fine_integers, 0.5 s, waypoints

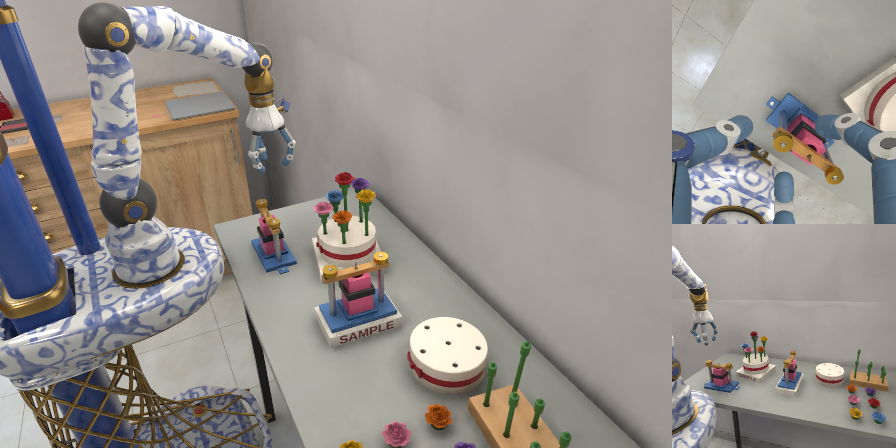R 407 95 218, 0 -1 -100, 9 -100 0, 59, tips 0 -37 146, 32 18 147, -32 19 147. Base. Camera 77 -1016 735, 35 77 -53, 90 -44 -5
40704,9491,21754,31336,1342,-48,5864,0,-3723,14636,3244,1848,14676,-3235,1878,14651,0,0,0

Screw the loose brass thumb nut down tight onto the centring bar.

40957,9679,21836,31346,1357,-11,5911,0,-3701,14627,3270,1877,14683,-3260,1878,14649,0,3,0
